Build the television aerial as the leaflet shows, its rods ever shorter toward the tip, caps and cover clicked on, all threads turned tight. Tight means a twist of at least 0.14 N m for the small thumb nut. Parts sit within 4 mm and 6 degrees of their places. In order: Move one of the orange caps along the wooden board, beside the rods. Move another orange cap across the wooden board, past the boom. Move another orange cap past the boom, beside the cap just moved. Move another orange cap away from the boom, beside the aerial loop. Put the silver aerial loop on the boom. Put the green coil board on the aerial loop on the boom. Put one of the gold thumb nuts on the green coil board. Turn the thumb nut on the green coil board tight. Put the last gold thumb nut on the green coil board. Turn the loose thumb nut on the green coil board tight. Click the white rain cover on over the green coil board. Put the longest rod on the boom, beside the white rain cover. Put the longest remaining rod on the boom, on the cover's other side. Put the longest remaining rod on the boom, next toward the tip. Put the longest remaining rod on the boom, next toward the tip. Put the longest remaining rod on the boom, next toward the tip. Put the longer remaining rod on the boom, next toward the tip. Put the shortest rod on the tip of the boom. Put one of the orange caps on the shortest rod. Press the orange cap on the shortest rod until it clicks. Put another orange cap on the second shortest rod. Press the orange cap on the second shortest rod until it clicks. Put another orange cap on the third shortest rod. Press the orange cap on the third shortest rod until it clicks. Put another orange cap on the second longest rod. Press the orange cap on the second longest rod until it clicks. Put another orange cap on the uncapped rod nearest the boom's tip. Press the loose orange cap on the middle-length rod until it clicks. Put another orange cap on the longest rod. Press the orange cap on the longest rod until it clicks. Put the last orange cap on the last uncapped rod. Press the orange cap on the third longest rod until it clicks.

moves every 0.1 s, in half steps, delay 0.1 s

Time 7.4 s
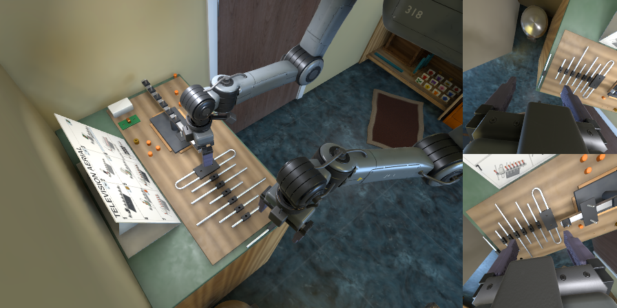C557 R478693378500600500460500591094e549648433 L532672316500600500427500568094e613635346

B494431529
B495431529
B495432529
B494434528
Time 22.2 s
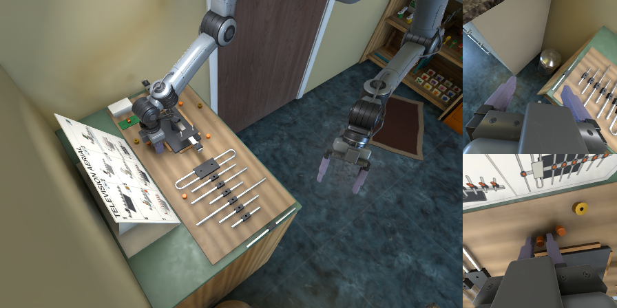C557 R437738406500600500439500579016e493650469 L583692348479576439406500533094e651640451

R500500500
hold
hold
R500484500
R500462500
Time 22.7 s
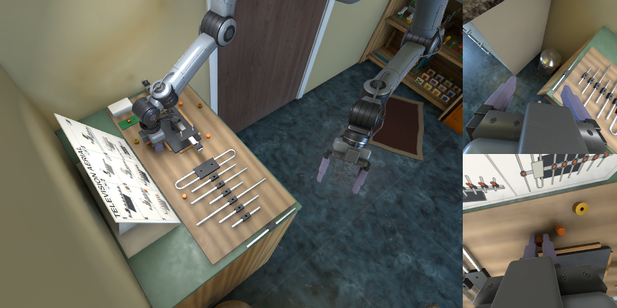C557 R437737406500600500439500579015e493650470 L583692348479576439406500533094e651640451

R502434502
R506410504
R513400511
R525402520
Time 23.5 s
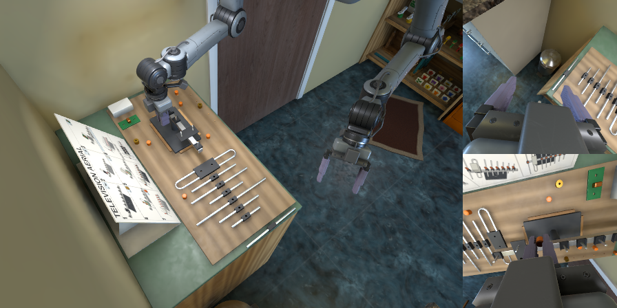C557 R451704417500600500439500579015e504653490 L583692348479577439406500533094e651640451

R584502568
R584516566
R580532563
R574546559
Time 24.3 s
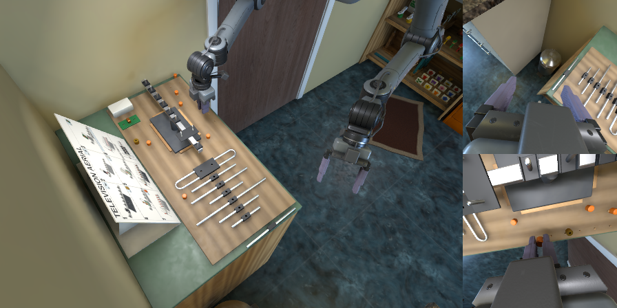C557 R481724441500600500439500579015e523646517 L583692348479577439406500533094e651640451

R512572507
R504546502
R500522500
hold
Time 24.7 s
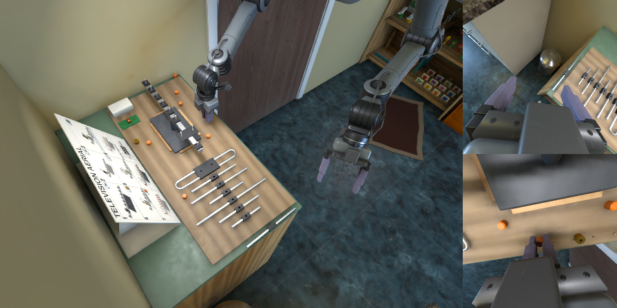C557 R482735442500600500439500579015e525646514 L583692348479576439406500533094e651640451

hold
hold
R500506502
R500514502
R500514500
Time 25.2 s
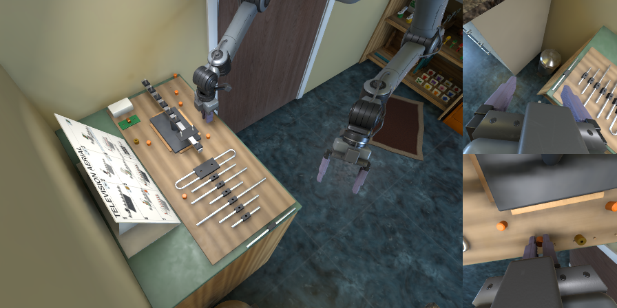C557 R482736442500600500439500579015e525646514 L583692348479576439406500533094e651640451

R498510498
R500506500
hold
hold
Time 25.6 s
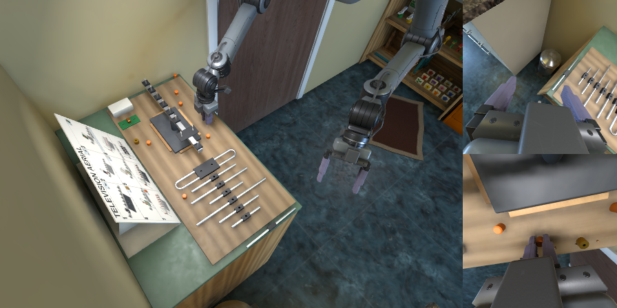C557 R482738442500600500439500579015e525647513 L583692348479576439406500533094e651640451

R500500500
R500500500500500500513
hold
hold
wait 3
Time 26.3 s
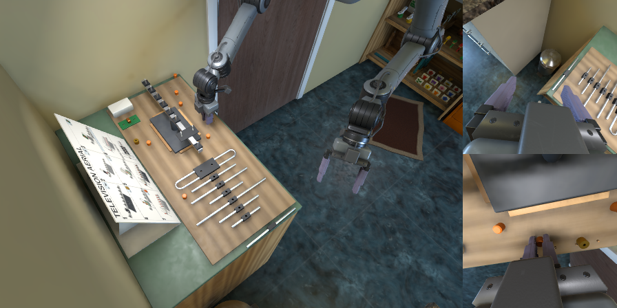C557 R482738442500600500439500579027e525647513 L583692348479576439406500533094e651640451

hold
hold
R500484500
R498466500
R494440498
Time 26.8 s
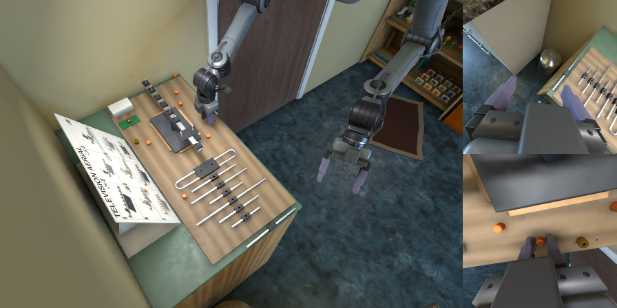C557 R482736442500600500439500579028e525646514 L583692348479576439406500533094e651640451

R488418493
R477410486
R463414479
R444424468
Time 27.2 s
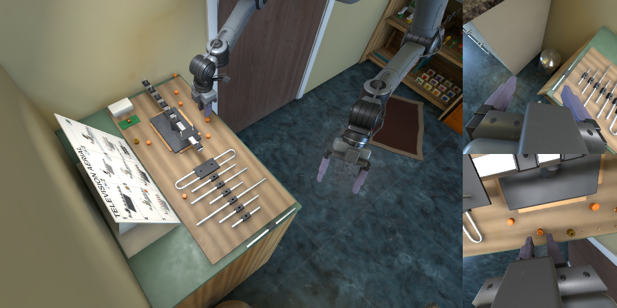C557 R478718440500600500439500579028e521646517 L583692348479577439406500533094e651640451

R430440461
R419460456
R415476454
R411488452
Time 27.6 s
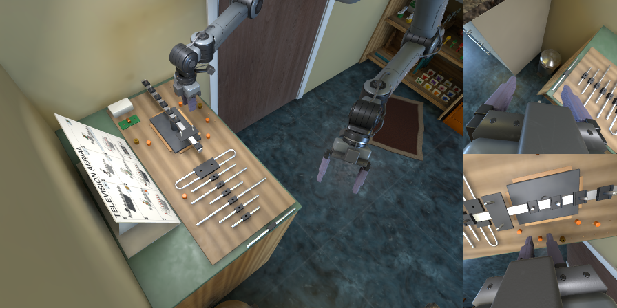C557 R462706431500600500439500579028e514651503 L583692348479576439406500533094e651640451

R411496452
R411506452
R413516452
R417532454
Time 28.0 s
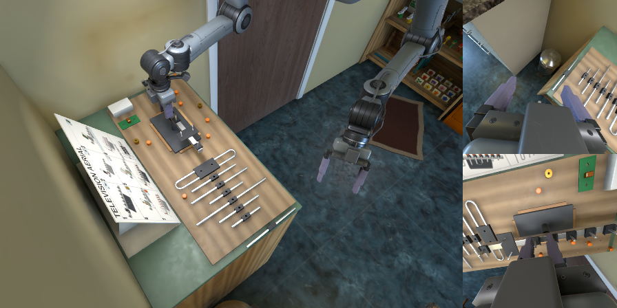C557 R443707421501600500439500579028e502653486 L583692348479576439406500533094e651640451

R425548459
R444566470
R465576482
R484564493
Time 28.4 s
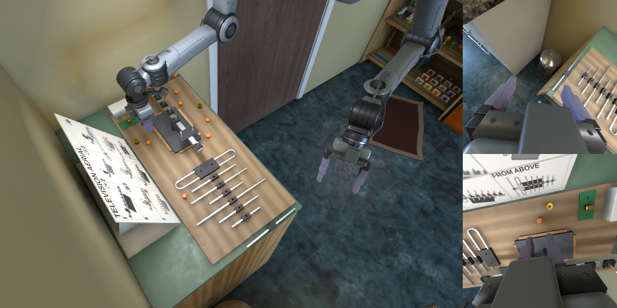C557 R428718413501600500439500579028e492650474 L583692348479576439406500533094e651640451

R496542498
R500522500
hold
hold
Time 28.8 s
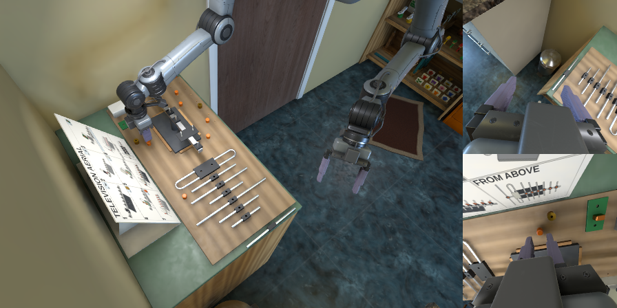C557 R427726412500600500439500579028e491650472 L583692348479576439406500533094e651640451

hold
R502514500
R502528500
R500536500
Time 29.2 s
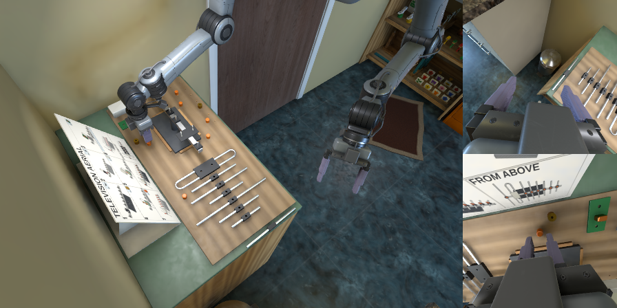C557 R427729412500600500439500579028e491650472 L583692348479576439406500533094e651640451

R500538500
R500534500
R500528502
R500516502
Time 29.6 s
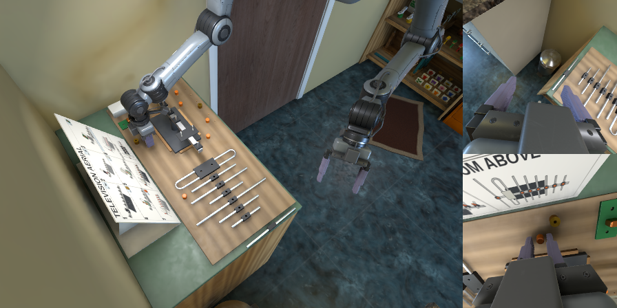C557 R427737412500600500439500579028e489649469 L583692348479576439406500533094e651640451

hold
hold
R500500498500498500472
hold
hold
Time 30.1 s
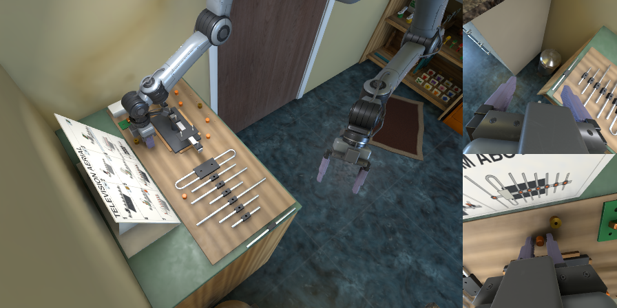C557 R427738412500600500438500579022e489649469 L583692348479576439406500533094e651640451

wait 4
R500502500
hold
hold
R500484500
R500462502
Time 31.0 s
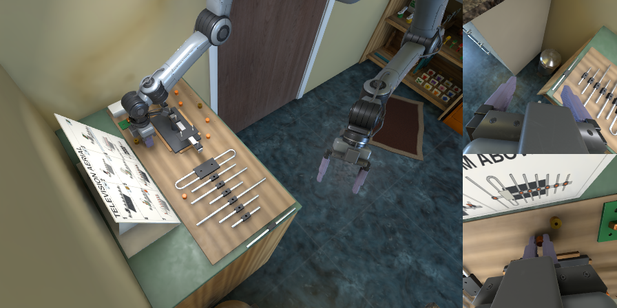C557 R427737412500600500438500579015e489649470 L583692348479576439406500533094e651640451

R502432502
R508408503
R520398505
R537400511
